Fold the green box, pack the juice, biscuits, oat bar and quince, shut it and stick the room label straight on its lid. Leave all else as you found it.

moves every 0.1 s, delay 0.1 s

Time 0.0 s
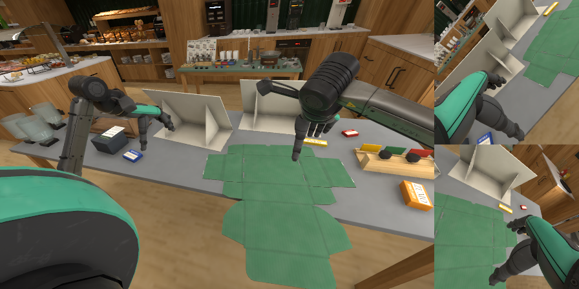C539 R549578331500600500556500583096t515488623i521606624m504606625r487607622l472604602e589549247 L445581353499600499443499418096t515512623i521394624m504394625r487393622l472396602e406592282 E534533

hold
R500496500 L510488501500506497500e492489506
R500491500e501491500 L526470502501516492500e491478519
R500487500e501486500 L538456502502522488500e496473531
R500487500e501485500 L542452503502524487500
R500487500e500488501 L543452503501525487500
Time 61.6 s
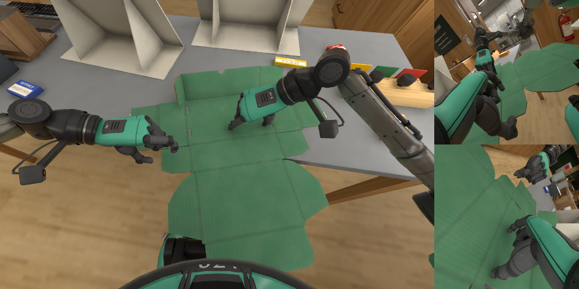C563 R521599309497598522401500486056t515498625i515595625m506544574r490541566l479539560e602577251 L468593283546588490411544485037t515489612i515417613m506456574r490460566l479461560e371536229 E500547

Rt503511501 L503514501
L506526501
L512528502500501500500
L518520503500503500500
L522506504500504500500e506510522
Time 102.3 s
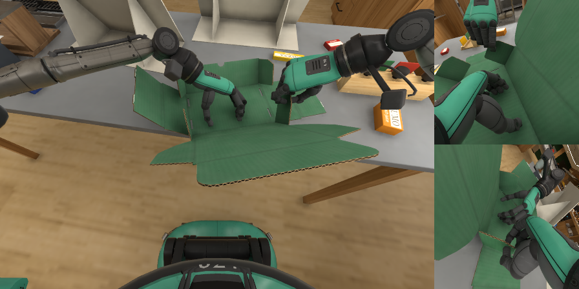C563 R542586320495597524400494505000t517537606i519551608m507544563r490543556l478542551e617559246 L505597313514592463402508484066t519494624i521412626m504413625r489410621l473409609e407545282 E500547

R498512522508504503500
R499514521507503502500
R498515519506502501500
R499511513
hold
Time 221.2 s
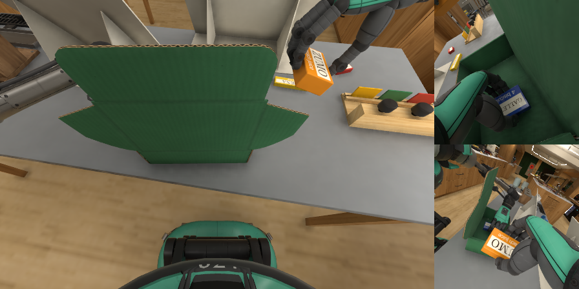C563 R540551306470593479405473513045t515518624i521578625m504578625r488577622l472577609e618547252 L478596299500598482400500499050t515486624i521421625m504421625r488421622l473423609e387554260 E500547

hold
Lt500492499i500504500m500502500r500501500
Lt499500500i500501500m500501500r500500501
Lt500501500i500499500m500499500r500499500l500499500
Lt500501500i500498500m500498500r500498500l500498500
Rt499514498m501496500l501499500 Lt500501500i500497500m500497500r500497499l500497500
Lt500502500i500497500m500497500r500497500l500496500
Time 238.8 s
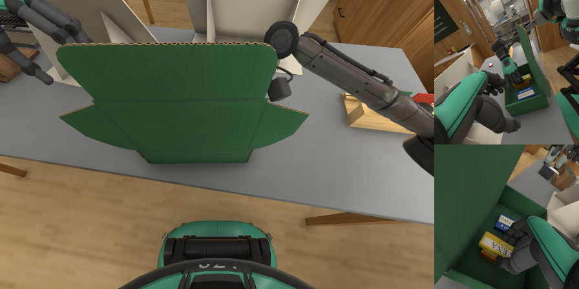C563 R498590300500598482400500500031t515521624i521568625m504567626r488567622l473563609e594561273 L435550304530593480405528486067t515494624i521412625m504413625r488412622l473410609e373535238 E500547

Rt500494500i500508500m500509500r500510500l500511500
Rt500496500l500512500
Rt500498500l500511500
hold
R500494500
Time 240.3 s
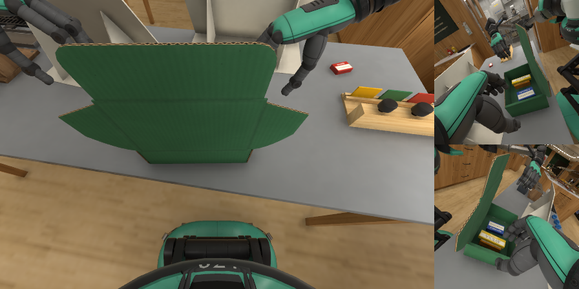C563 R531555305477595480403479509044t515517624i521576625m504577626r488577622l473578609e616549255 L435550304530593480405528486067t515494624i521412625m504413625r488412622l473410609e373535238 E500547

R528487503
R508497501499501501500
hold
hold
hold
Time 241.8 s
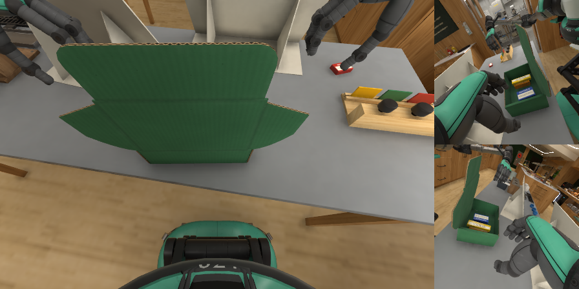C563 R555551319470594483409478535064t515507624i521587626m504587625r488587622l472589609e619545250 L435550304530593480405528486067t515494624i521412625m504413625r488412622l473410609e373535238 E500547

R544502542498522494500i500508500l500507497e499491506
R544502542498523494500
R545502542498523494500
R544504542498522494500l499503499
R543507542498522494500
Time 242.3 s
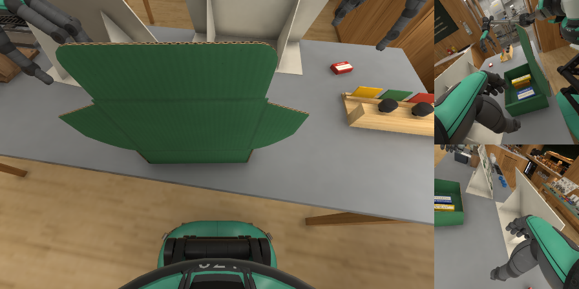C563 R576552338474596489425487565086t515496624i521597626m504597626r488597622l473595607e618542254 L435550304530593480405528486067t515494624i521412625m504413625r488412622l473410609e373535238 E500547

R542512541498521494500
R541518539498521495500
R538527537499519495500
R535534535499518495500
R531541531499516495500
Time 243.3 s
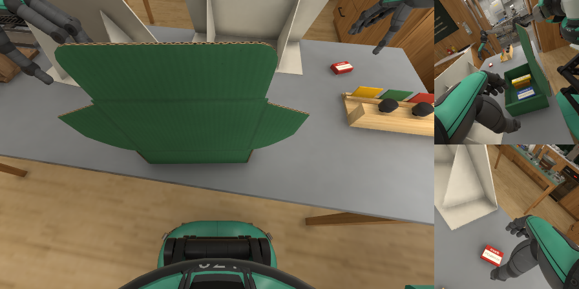C563 R608576369483598495471500596086t515496624i521597626m504597626r488597622l472598606e606542270 L435550304530593480405528486067t515494624i521412625m504413625r488412622l473410609e373535238 E500547

hold
hold
R499499501
hold
hold
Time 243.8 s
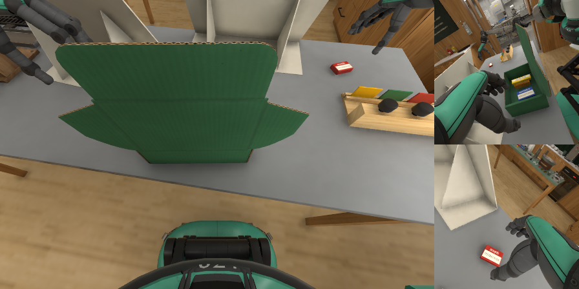C563 R608576370483598495471500596086t515496624i521597626m504597626r488597622l472598606e606542270 L435550304530593480405528486067t515494624i521412625m504413625r488412622l473410609e373535238 E500547

hold
R498515499500502500500t500503500i500498500m500498500r500498500l500498501
R496531499500503500500t500509500i500493500m500492500r500493500l500493503e505512492
R497540499t500512500i500489500m500489500r500489500l500490503
R499537500t500512500i500489500m500489500r500489500l500489502
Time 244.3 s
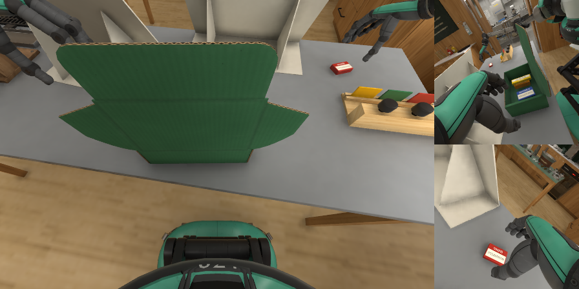C563 R607584370483599495473500596075t515502625i521593626m504592626r488593622l472594608e607545268 L435550304530593480405528486067t515494624i521412625m504413625r488412622l473410609e373535238 E500547

R500532500t500511500i500489500m500488500r500489500l500489501
R500524500t500511500i500489500m500488500r500489500l500488500
R500517500t500510500i500489500m500488500r500488500l500488500
R500511499t500509500i500488500m500489500r500488500l500490500
R500506499t500509500i500494500m500494500r500494500l500495500
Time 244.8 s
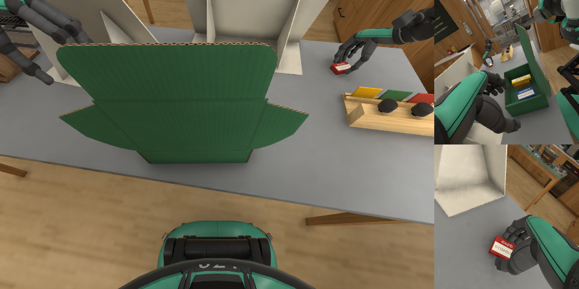C563 R607597370483598495473500596040t515519625i521574626m504573626r488574622l473574609e606550268 L435550304530593480405528486067t515494624i521412625m504413625r488412622l473410609e373535238 E500547

Rt500499500i500499500m500499500r500495500l500497500
Rt500505499i500497499m500499499r500498499l500497500
Rt500510497i500494498m500497498
Rt500515497i500493498m500496498r500498499
Rt500514497r500499500
Rt500515497i500492499m500495499l500498500
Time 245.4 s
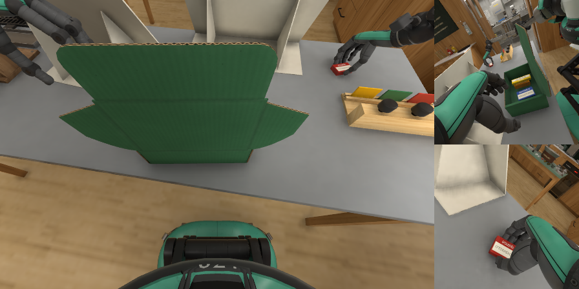C563 R607598369483598496473500596035t515520624i521571625m504571625r487570622l473567609e606551268 L435550304530593480405528486067t515494624i521412625m504413625r488412622l473410609e373535238 E500547

hold
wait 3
R500474500
R499449499
R494433495501497501500
R488437487500494502500
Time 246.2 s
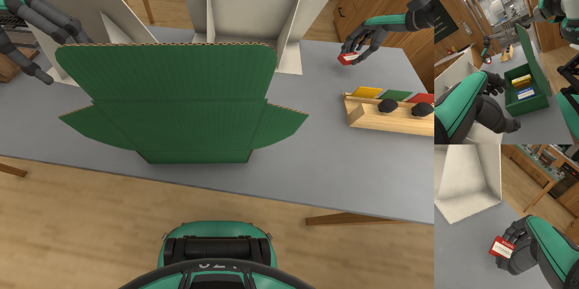C563 R606582369483598496472499596035t515520624i521571626m504570625r487570622l473566609e608546267 L435550304530593480405528486067t515494624i521412625m504413625r488412622l473410609e373535238 E500547

R480442480501489503500e512484490
R473450473501485503500e513488486
R465460466502482504500e514494483
R460467461502479505500
R457478457502477506500
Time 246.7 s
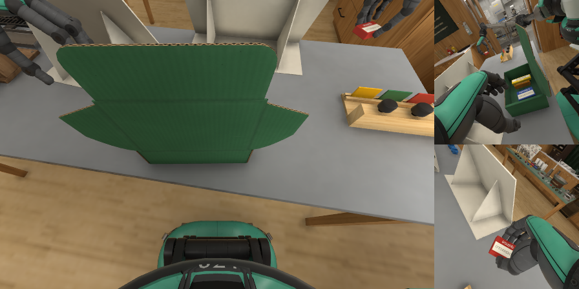C563 R593560357480598494452495588035t515520624i521571626m504571625r487570622l473566609e613541262 L435550304530593480405528486067t515494624i521412625m504413625r488412622l473410609e373535238 E500547

R455486456502476506500
R454492455502476506500
R453494454502475507500
R453495454502475507500
R453495455502475506500e504503491
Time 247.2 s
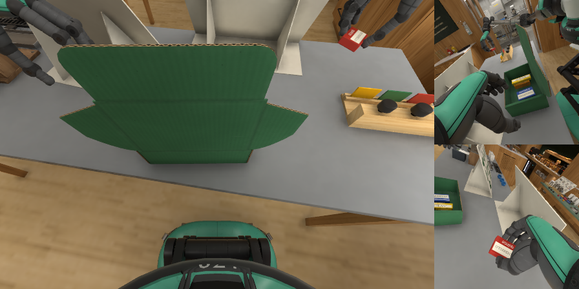C563 R570554334474596489421485560035t515520624i521571626m504571625r487570622l473566609e618544252 L435550304530593480405528486067t515494624i521412625m504413625r488412622l473410609e373535238 E500547

R453496455502475506500
R453495455502476507500
R452495455502476507500
R455495458502477506500
R471497473501485504500
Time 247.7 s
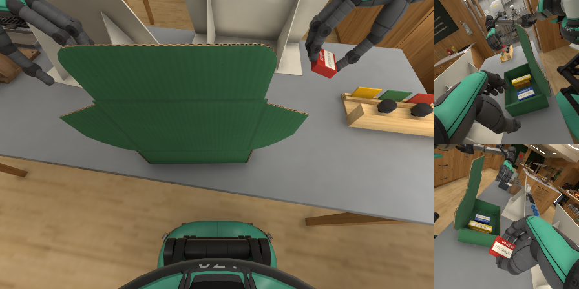C563 R544551309471594481405474518035t515520624i521571626m504571625r487570622l473566609e618547251 L435550304530593480405528486067t515494624i521412625m504413625r488412622l473410609e373535238 E500547

R488499489
R499500498499499501500
R501500500499499501500
hold
hold
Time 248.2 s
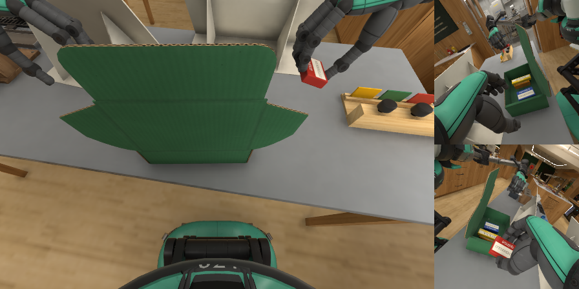C563 R541551306470593479405472513035t515520624i521571626m504571625r487570622l473566609e618548252 L435550304530593480405528486067t515494624i521412625m504413625r488412622l473410609e373535238 E500547

R474508497501499497500
R449517495501497494500e483507526
R435521493501496492500
R435521494502496492500
R435521493502497492500
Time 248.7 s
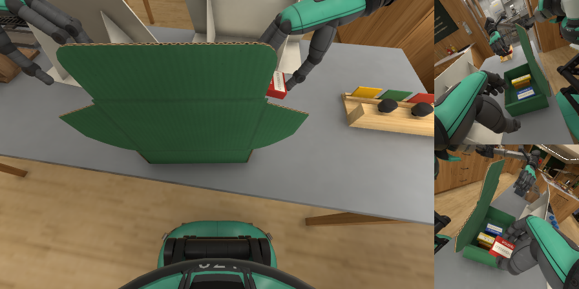C563 R519558304481596479402482507035t515520624i521571626m504570625r487570622l473566609e609551264 L435550304530593480405528486067t515494624i521412625m504413625r488412622l473410609e373535238 E500547

R435521493502497492500
R435521493502497492500
R436522493503497492500e453500532
R439525493503497493500e454500527
R447529494502497494500e457503520
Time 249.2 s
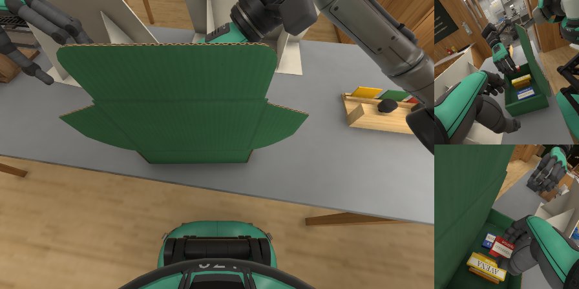C563 R488570301496598481400497501035t515520624i521571626m504570625r487570622l473566609e586553281 L435550304530593480405528486067t515494624i521412625m504413625r488412622l473410609e373535238 E500547

R465538496e473511508
R484544499501499499500
R497540500501500500500r500497499
R500529500
R500520499
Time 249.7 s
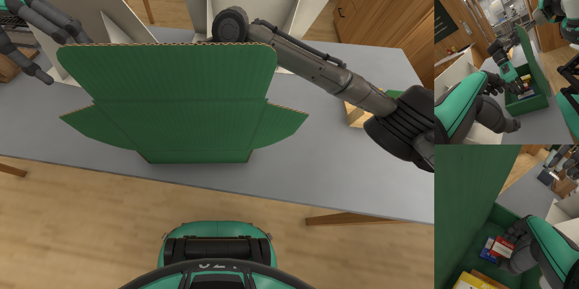C563 R479587300500598482400500499035t515520624i521571626m504570625r487570622l473566609e578559282 L435550304530593480405528486067t515494624i521412625m504413625r488412622l473410609e373535238 E500547

R500515499
R500508500
hold
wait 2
Rt500507499i500496499m500498500r500499500
Rt500501500i500500501m500499500r500500501
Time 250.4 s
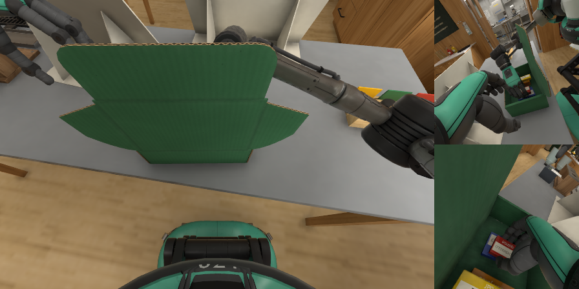C563 R479593300500598482400500499035t515520624i521570626m504570625r487570621l473566609e579562281 L435550304530593480405528486067t515494624i521412625m504413625r488412622l473410609e373535238 E500547

Rt500499500i500501500m500501500r500501500l500501500
Rt500499500i500502500m500502500r500502500l500502500
Rt500498500i500502500m500503500r500503499l500503500
Rt500498500i500503500m500503500r500503500l500504500
Rt500493500i500508500m500508500r500509500l500512500
Rt500496500l500513500
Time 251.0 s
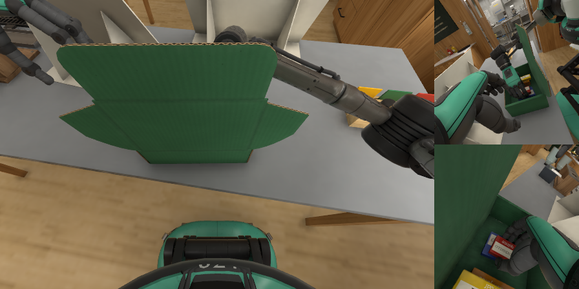C563 R479593300500598482400500499041t516517624i521574626m504574626r487573621l473569609e579562281 L435550304530593480405528486067t515494624i521412625m504413625r488412622l473410609e373535238 E500547

hold
hold
hold
hold
R500497499
R500492499
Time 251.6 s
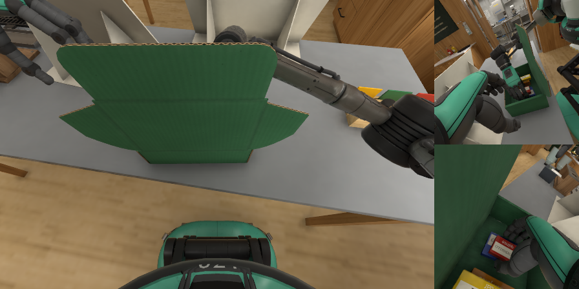C563 R479592300500598482400500499052t515513624i521580626m504580626r487581622l473582609e579561281 L435550304530593480405528486067t515494624i521412625m504413625r488412622l473410609e373535238 E500547

R500476500
R501454500
R512444501500501502500
R532451503499502504500
R550463505499503506500e542490484
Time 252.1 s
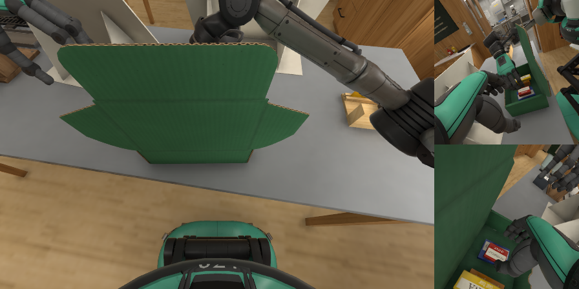C563 R484573301497598482400497501052t515513624i521581626m504580626r487581622l473582609e583555282 L435550304530593480405528486067t515494624i521412625m504413625r488412622l473410609e373535238 E500547

R561472506498503507500e550493474
R564476506498503508500
R565478506498504508500
R565479506498504508500
R565479506497503508500
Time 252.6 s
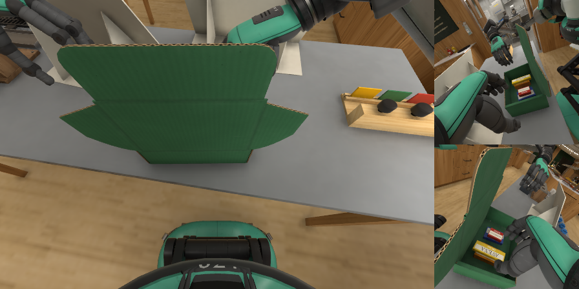C563 R515560304482596481402483507052t515513624i521581626m504580626r487581622l473582609e607552266 L435550304530593480405528486067t515494624i521412625m504413625r488412622l473410609e373535238 E500547

R566479507497503508500
R566479507498504508500e528486465
R552483505498503506500e520487473
R527491502
hold
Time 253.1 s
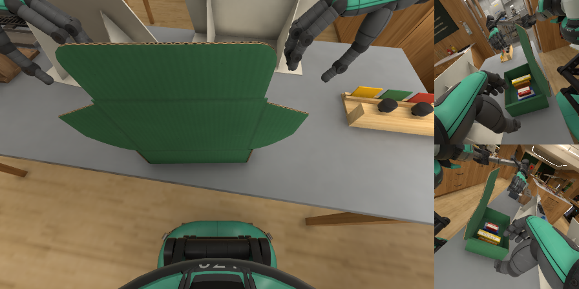C563 R541550306470593480405472513052t515513624i521581626m504580626r487581622l473582609e618548252 L435550304530593480405528486067t515494624i521412625m504413625r488412622l473410609e373535238 E500547

hold
hold
R501500501 L501499500
R501500502 L501499501 B499500500
R501500503 L501500504 B497501500
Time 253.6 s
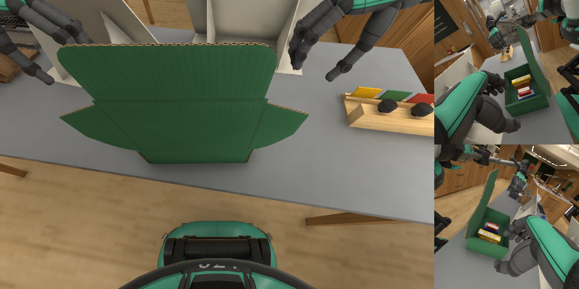C563 R541551306470593479405472513052t515513624i521581626m504580626r487581622l473582609e618547252 L435550305530593480405528486067t515494624i521412625m504413625r488412622l473410609e373535238 E500547

R502499504 L501500505 B495502500
R502499506 L502499506 B493502501
R502499508 L503499508 B491502501
R503500509 L504500510 B490503501
R505499510 L504500511 B489504500
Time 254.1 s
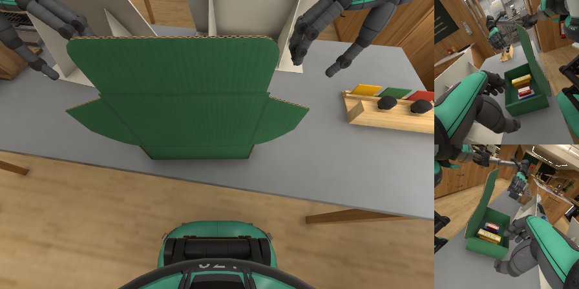C563 R543551310470593479405472513052t515513624i521581626m504580626r487581622l473582609e616548254 L437550308530593480405528486067t515494624i521412625m504413625r488412622l473410609e374537243 E500547

R504500512 L504500512 B488504501
R504500513 L504500513 B486504501
R505500514 L505499514 B485504501
R506499514 L506499515 B484505500
R506499515501501500500 L506499515500501500500 B484505501
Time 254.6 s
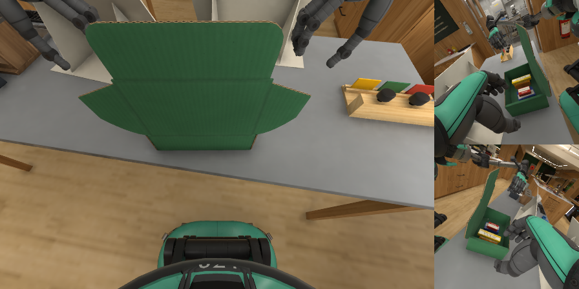C563 R545551317470593479405472513052t515513624i521581626m504580626r487581622l473582609e613549259 L439550316530593480405528486067t515494624i521412625m504413625r488412622l473410609e378539251 E500547

R506499516 L506500516 B484505501
R506499516 L505500517 B484505501
R506500516 L506500517 B483505501
R505500515 L506500516 B483505501
R505499515 L506499515 B484505501
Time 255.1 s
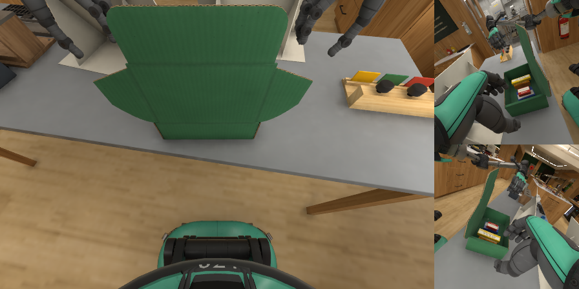C563 R548551324470593480405472513052t515513624i521581626m504580626r487581622l473582609e611548263 L442550323530593479405528487067t515494624i521412625m504413625r488412622l473410609e382541259 E500547

R506500515 L505500515 B485505500
R505500515 L505500515 B485505501
R505500513 L505500514 B486504501
R504499511 L504499512 B487504501
R504499510 L504500511e507496509 B489503500
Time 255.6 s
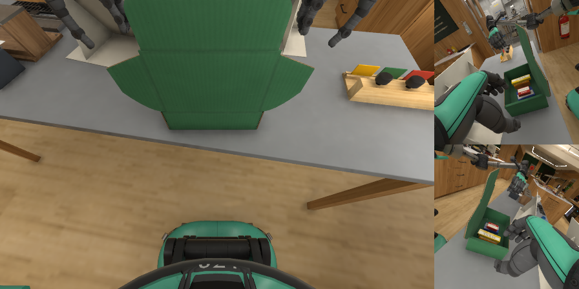C563 R551551332470593480405472513052t515513624i521581626m504580626r487581622l473582609e606547269 L445550331530593479405528487067t515494624i521412625m504413625r488412622l473410609e388541266 E500547

R504500510 L504500510 B490503500
R503499509 L503500509 B491503501
R503501507 L503500507 B492503501
R502499504 L502499504 B494502500
R501500503 L501499503
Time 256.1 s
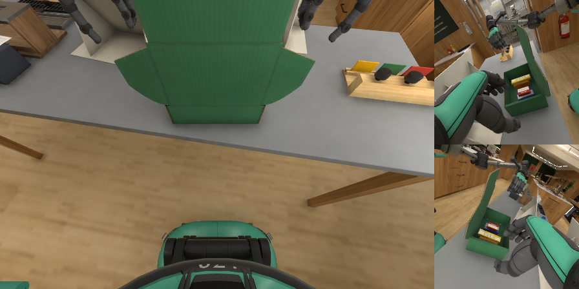C563 R552551336470593480405472513052t515513624i521581626m504580626r487581622l473582609e603546272 L446550336530593479405528487067t515494624i521412625m504413625r488412622l473410609e391540270 E500547

R501500502 B498500500
hold
hold
L500499499
hold
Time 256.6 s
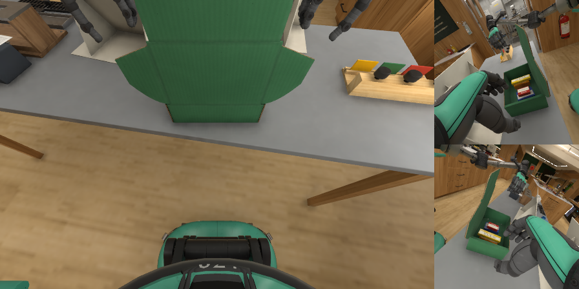C563 R552551337470593480405472513052t515513624i521581626m504580626r487581622l473582609e603546272 L446550336530593479405528487067t515494624i521412625m504413625r488412622l473410609e391540270 E500547

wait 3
Rt500499500i500501500m500499499
Rt499493501i498508501m500486493r500493498l500498500
Rt499484501i496517500m501470478r501473486l503481497
Rt500479499i495521498m502467460r502463466l506461481
Rt500482498i496516497m501479462r502470453l506460460
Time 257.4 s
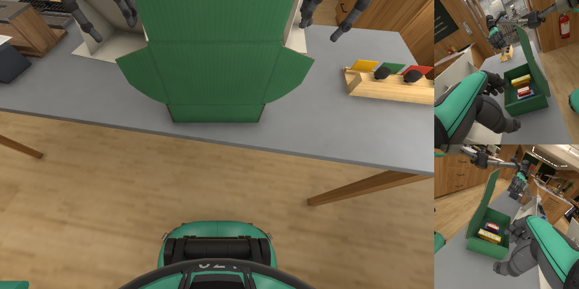C563 R552551337470593480405472513059t514501626i518594627m505557610r488561613l475569608e603546272 L447550336530593479405528487067t515494624i521412625m504413625r488412622l473410609e391540270 E500547

Rr501486464l502478456
Rt500496499m501498492r501497483l501496472
Rm500500494l501501491
Rt501502501i502500501m500499497r501499498l501500498
Rt499502500i504503499m499497499r500497499l501498499
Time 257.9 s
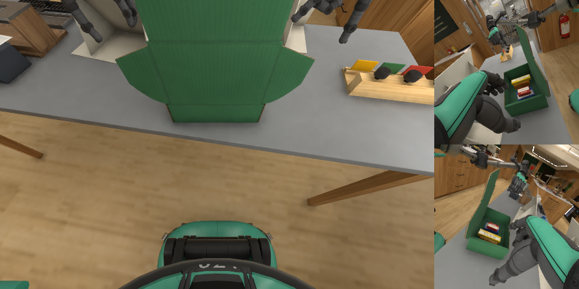C563 R552551337470593480405472513071t515488623i515605624m506543576r490539570l479538562e603546272 L447550336530593479405528487067t515494624i521412625m504413625r488412622l473410609e391540270 E500547

Rt499501500i504502500m500497499l501498499
Rt498498499i503498501m500497499r500497499l501498499
Ri503497501m500497499r500498498l501499498
Ri502499500m500497499l501499498
Rt500498499i501499500m500498498r500499498
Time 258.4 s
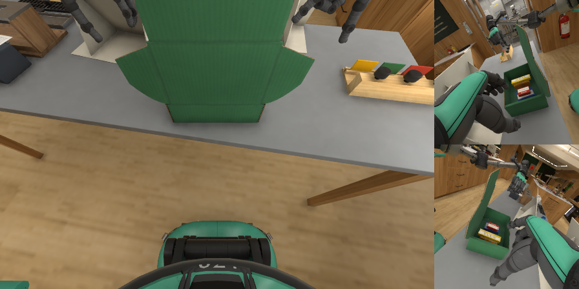C563 R552551337470593480405472513069t513488623i520604624m506539575r490536569l480536560e603546272 L447550336530593479405528487067t515494624i521412625m504413625r488412622l473410609e391540270 E500547

Ri500497501m500498498r500499498
Rt500498500i500496501m500498498r500499498
Rt500498500
hold
Rt500499500i500498500
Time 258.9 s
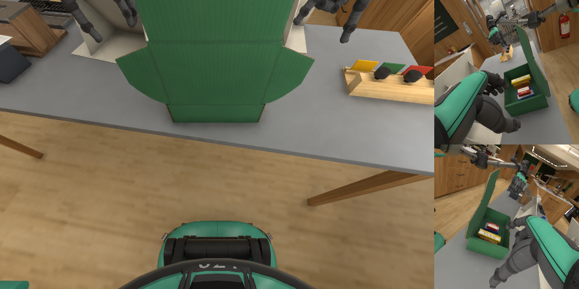C563 R552551337470593480405472513068t513485622i521601625m506535572r490534566l480535559e603546272 L447550336530593479405528487067t515494624i521412625m504413625r488412622l473410609e391540270 E500547

Rt500504501
Rt500505501i500498500
Rt500501500i500497500
Rt500498499
R500499499t500498500i500497500
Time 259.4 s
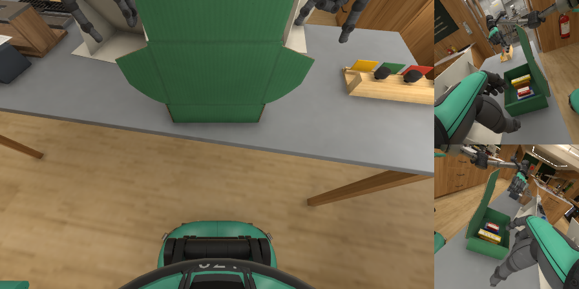C563 R552551337470593480405472513063t513488622i521597625m506535572r490534566l480535559e603546272 L447550336530593479405528487067t515494624i521412625m504413625r488412622l473410609e391540270 E500547

Rt500498500i500497500
Rt500498499
Rt499500500
Rt500505501
R500499498500501500500t501506501 L500498498503501499500t500497500i500504500m500503500r500503500l500503500
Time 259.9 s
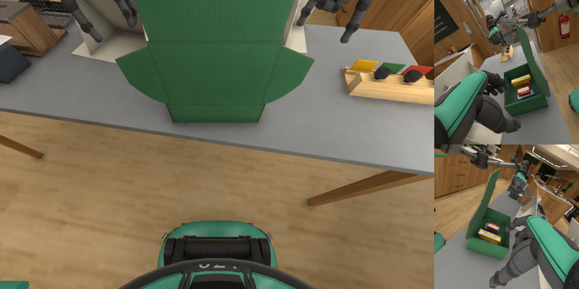C563 R552551337470593480405472513064t513485622i521593625m506535572r490534566l480535559e603546272 L447550336530593479405528487067t515494624i521412625m504413625r488412622l473410609e391540270 E500547

R497497494500505500500t501506501 L502492493512506494500t500491500i500509500m500509500r500509500l500509500
R495494490500509500500t501508501 L505487487522512490500t500488500i500512500m500512500r500512500l500510500
R494492488500511499500t501507501 L505484483527514488500t500494500i500506500m500506500r500506500l499505499
R494492488500511499500t501507501 L505483483528515487500t500496500i500502500m500501500r500505500l499504499
R494493488500511500500 L505484484527515487500t499500500i500502500m500503500l500502500
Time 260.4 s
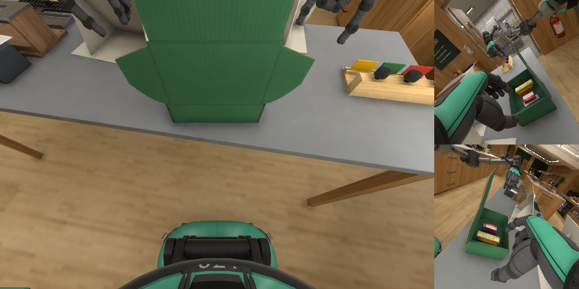C563 R550548333469594484407473525052t514497624i521593625m506535572r490534566l480535559e609547265 L449545332542591502410541513046t515484625i521423625m504423625r488423622l473420609e386544263 E500547

R494493488500511500500 L506486485527515487500t500497500i500503500l500503500e491507486
R494493488500511500500 L506487485527515487500i500502500m500501500
R494493488500511500500 L506487485527515487500t501490498i500505499m500502499
R494493488500511500500 L507489485527515487500t500499500i500501500m500501500
R494493488500511499500 L509492486527515487500t500495500i500503500m500503500
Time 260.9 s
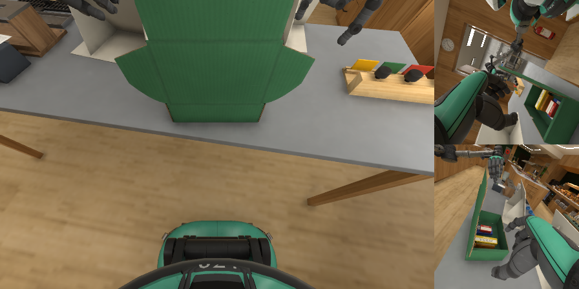C563 R547545327467594490413474543049t515500624i521593625m506535572r490534566l480535559e615546256 L452536325566570528430544556036t516478624i521427625m504426625r488425622l472423609e383548257 E500547

R494492488500511499500 L511495486528515487500t499503501i500498501m500500501
R494493488500510500500 L513498487528515487500m500499500e503514497
R494493488500510500500 L515501487527515488500
R494493488500511500500 L516502487527515488500
R494493488500511499500 L516502488528515487500e516525507
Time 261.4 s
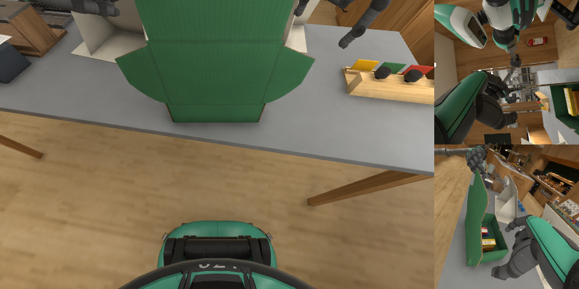C563 R544541322467594497423475558049t515500624i521593625m506535572r490534566l480535559e620542249 L459534318587536534457521588039t515480625i521426626m504426625r488425622l472423609e385556256 E500547

R494493489500510500500 L514502489525514488500e519526509
R496495494500506500500 L509502494515509493500
L504501498
R500500500 L501499500501500500500
L500500500500500500500
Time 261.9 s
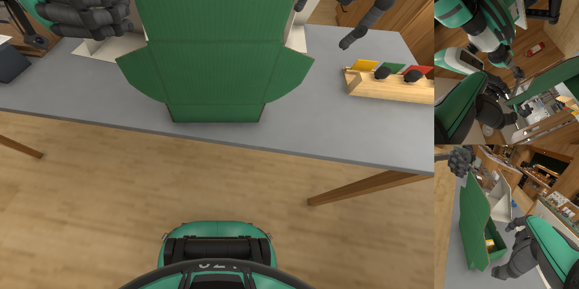C563 R542539318467594501430475567049t515500624i521593625m506535572r490534566l480535559e622540246 L464534314595514526474500596039t515480625i521426626m504426625r488425622l472423609e390563258 E500547

R500500499
hold
L501499498501500500500t500496500i500505500m500503500r500504500l500504500
L506499492504500500500t500494500i500506500m500505500r500505500l500505500e503507497
L513500487507500500500i500507500m500505500r500505500l500505500e506513497
